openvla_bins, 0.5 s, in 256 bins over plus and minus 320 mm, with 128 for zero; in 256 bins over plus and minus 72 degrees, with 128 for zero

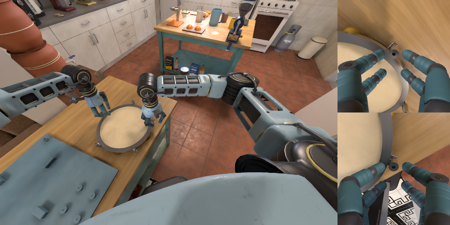R -71 39 560, 0 58 82, 86 -42 30, 26, tips 18 -21 131, 19 21 131, -19 21 131, -19 -21 131. L -336 -7 592, 0 58 81, -31 -77 56, 26, tips 19 21 131, 19 -21 131, -19 -20 131, -19 21 131. Base. Head -18 54. Camera 548, 0 -58 -82

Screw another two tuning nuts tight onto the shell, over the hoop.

130 123 132 129 70 47 60 128 128 128 128 128 128 128 128 128 128 128 128 122 125 130 128 69 45 59 128 128 128 128 128 128 128 128 128 128 128 128 128 128 128 128 128
